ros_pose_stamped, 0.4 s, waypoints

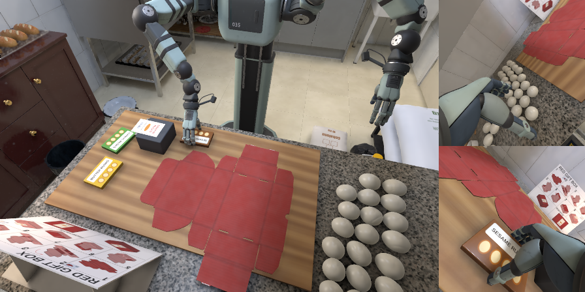R 507 -83 779, 0 13 -99, 100 9 1, 77, tips 13 -9 104, 18 80 105, 3 81 105, -11 82 102. L 415 507 1002, 0 0 -100, -100 0 0, 81, tips 13 10 103, 18 -89 104, 3 -89 105, -11 -90 102. Base. Camera 1136 273 1514, -62 -25 -75, -35 94 -2
right_pose: {position: {x: 0.5069, y: -0.0828, z: 0.7786}, orientation: {x: -0.672, y: -0.738, z: -0.045, w: 0.043}}
right_gripper: {position: 0.0773}
right_thumb: {thumb_x: 0.0128, thumb_y: -0.0091, thumb_z: 0.1036}
right_index: {index_x: 0.0175, index_y: 0.0804, index_z: 0.1051}
right_middle: {middle_x: 0.0033, middle_y: 0.0812, middle_z: 0.1054}
right_ring: {ring_x: -0.0106, ring_y: 0.0819, ring_z: 0.1019}
left_pose: {position: {x: 0.4154, y: 0.5071, z: 1.0025}, orientation: {x: 0.707, y: -0.707, z: 0.000, w: 0.001}}
left_gripper: {position: 0.0806}
left_thumb: {thumb_x: 0.0126, thumb_y: 0.0103, thumb_z: 0.1033}
left_index: {index_x: 0.0177, index_y: -0.0890, index_z: 0.1043}
left_middle: {middle_x: 0.0033, middle_y: -0.0895, middle_z: 0.1053}
left_ring: {ring_x: -0.0106, ring_y: -0.0901, ring_z: 0.1021}
base: {forward: 0.0000, left: 0.0000, turn_left: 0.000}

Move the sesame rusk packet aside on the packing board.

right_pose: {position: {x: 0.5067, y: -0.0831, z: 0.7887}, orientation: {x: -0.672, y: -0.738, z: -0.045, w: 0.043}}
right_gripper: {position: 0.0623}
right_thumb: {thumb_x: 0.0129, thumb_y: 0.0056, thumb_z: 0.1064}
right_index: {index_x: 0.0175, index_y: 0.0706, index_z: 0.1053}
right_middle: {middle_x: 0.0033, middle_y: 0.0775, middle_z: 0.1053}
right_ring: {ring_x: -0.0106, ring_y: 0.0804, ring_z: 0.1019}
